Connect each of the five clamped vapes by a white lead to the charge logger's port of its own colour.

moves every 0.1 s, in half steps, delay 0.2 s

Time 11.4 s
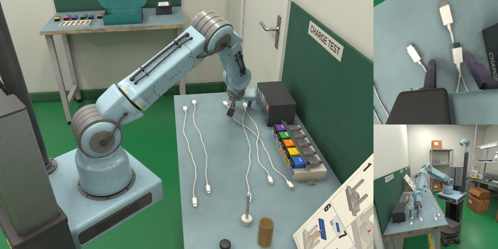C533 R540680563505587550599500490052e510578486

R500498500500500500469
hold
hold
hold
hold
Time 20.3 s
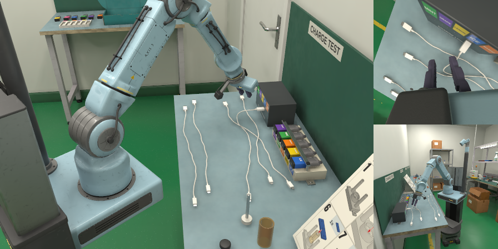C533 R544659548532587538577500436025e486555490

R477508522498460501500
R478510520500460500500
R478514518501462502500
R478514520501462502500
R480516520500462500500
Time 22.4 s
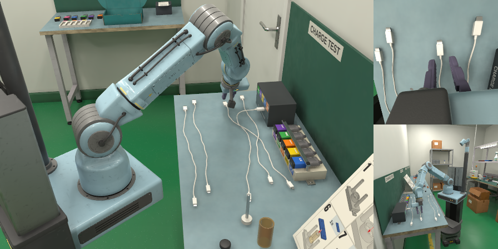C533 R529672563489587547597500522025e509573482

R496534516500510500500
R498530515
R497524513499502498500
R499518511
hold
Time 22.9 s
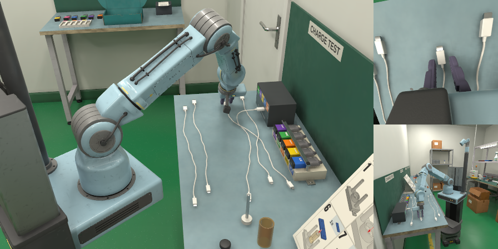C533 R528680567492588548599500516025e509577488

hold
hold
R498500501500500500475
hold
R500500500
hold
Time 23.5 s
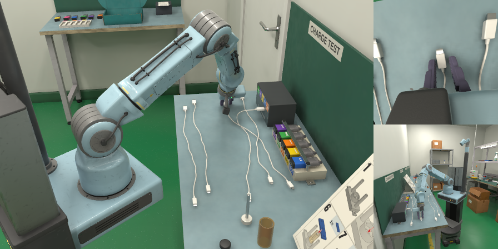C533 R527680567492588548599500516016e509578489

hold
hold
hold
hold
R500488500
R499476498500504500500
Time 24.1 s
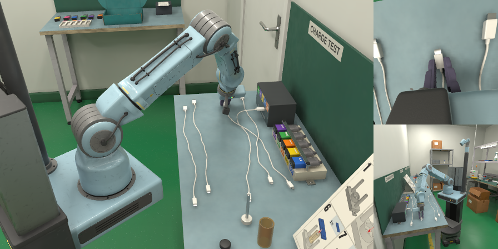C533 R528680567492588548599500516015e509578489

R501470496502514499500
R503468495502526499500
R504468493501534502500
R504468491500536500500
R506472490500536500500
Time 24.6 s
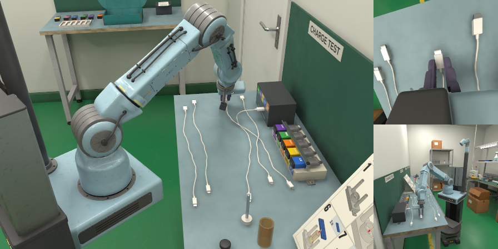C533 R528672566502587549600500495015e504570488

R508474492500536500500
R512478491500536500500
R512482489500536500500
R515484486500536500500
R521486484500536500500
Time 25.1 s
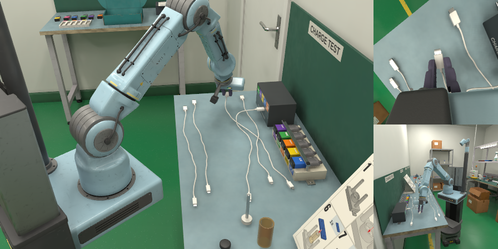C533 R530667563517587546594500465015e492561493

R525490483500536500500
R527492483500536500500
R530496480500536500500
R532498479500536500500
R532502479498536501500
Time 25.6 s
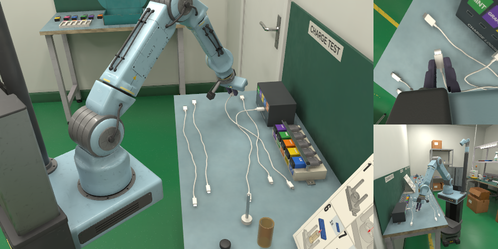C533 R537664558531587538577501436015e482558499

R530502480498536501500
R528504482500536500500
R528508482499536498500
R527512483500536500500
R527512485500536500500
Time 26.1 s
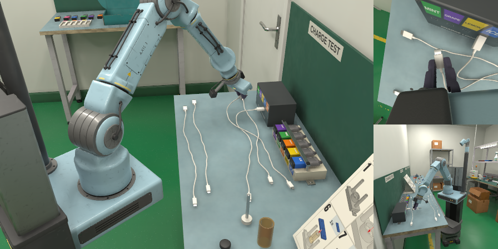C533 R545665553542587525551500414015e474562510

R527514485500538500500
R524516488500536500500
R522516488500534500500
R520518489500532500500
R514514492499524498500
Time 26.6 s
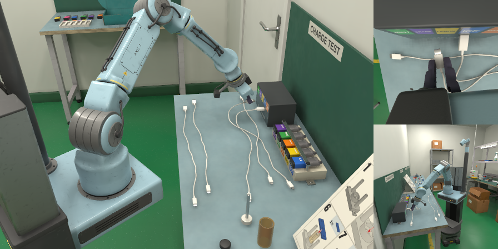C533 R553669549548587508517500401015e467573522

R509510496499514498500
R503504497500506500500
hold
hold
hold
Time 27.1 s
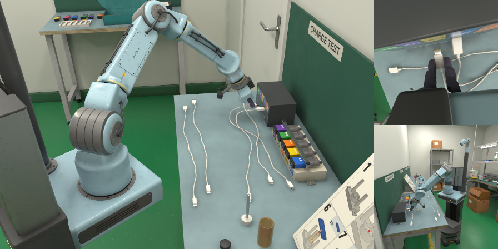C533 R554671548549587504507500400015e465579526

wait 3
R508500500501502502500
R518500497
R520502499
R518502499
R517500502
R519500501
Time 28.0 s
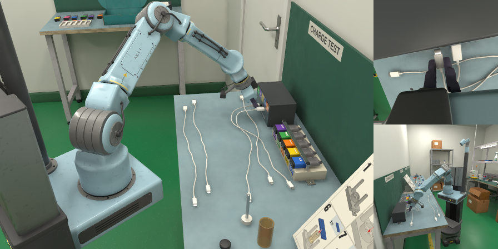C533 R558671548548588503506500400015e468580526

R523502500
R525502500500500498500
R523502500
hold
R510502499
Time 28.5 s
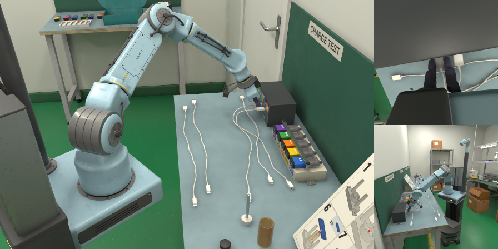C533 R560671548547588503506500400015e470582526

R504502499
R500502498
R498502499
hold
hold
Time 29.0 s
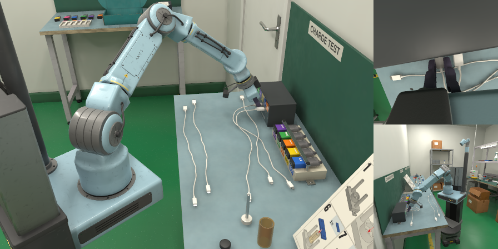C533 R560671548548588503506500400015e469581526

R497500497498500501510
R497500497498500501506
hold
hold
hold
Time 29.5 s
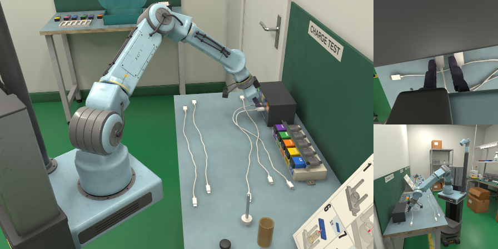C533 R560671548548588503506500400021e469581526

hold
R491490498
R485478500500498500540
R483472505500490500500
R484476508500480500500
R482478511500470500500
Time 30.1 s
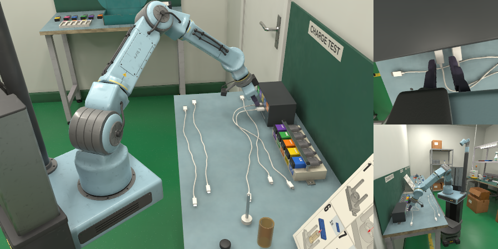C533 R557667549548588505512500401042e467577525

R480476509500464500500
R478478512500462500500
R479480514500462500500
R479482516502462499500
R479486516502464499500
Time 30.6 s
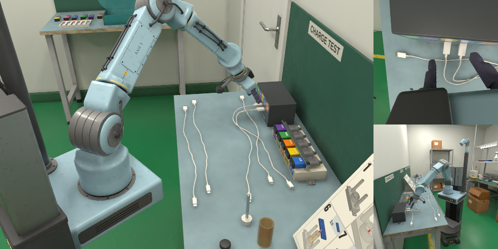C533 R552661552544588519540500409061e471565514

R480490520500464500500
R481496521500462500500
R481500523500462500500
R481504523500464500500
R482506525500464500500
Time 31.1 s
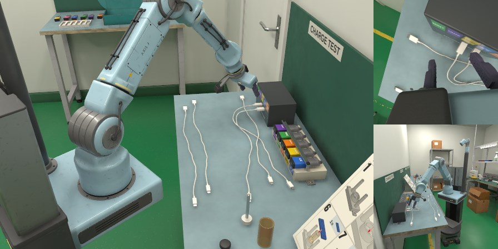C533 R546659558534587535572500431061e480559502

R484510525500462500500
R486514524500462500500
R485516522502464499500e538518480
R485516522502464499500
R485518522500462500500
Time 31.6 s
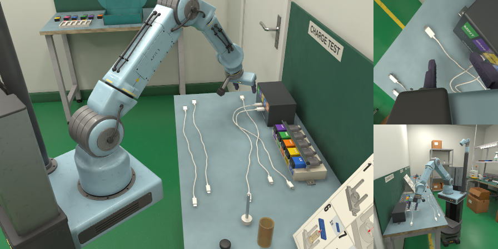C533 R542662564522587544590500456061e491562495

R487522522500462500500
R487524522500464500500
R487524520500466500500
R488522518500468500500
R493516514500476500500
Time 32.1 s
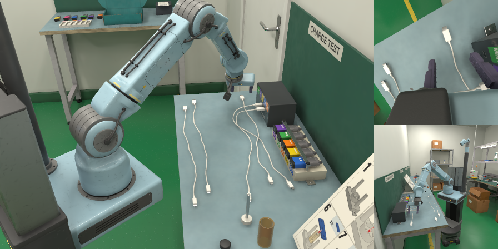C533 R538668570505587549599500490061e500570493

R494512510500484500500
hold
hold
hold
hold
